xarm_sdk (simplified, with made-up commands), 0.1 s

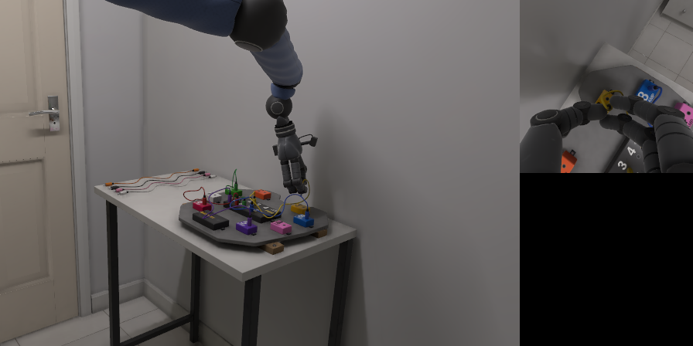R 809 -675 922, 13 -29 -95, -99 -14 -9, 0, tips 0 -10 158, 15 14 161, -15 1 156. Base. Camera -452 -1096 1335, 88 39 -27, 42 -91 6
arm.set_servo_cartesian([809.4, -674.6, 922.1, -174.7, -17.9, -83.8])
arm.set_gripper_position(0)
arm.move_thumb(0.0, -10.1, 157.8)
arm.move_index(15.2, 13.8, 161.1)
arm.move_middle(-15.2, 0.9, 156.5)
base.move(0.0, 0.0, 0.0)

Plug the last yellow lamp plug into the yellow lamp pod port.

arm.set_servo_cartesian([811.5, -671.8, 922.3, -174.2, -20.2, -99.7])
arm.move_thumb(0.0, 3.5, 148.8)
arm.move_index(15.2, -2.6, 152.7)
arm.move_middle(-15.2, -3.1, 153.4)
base.move(0.0, 0.1, 0.0)
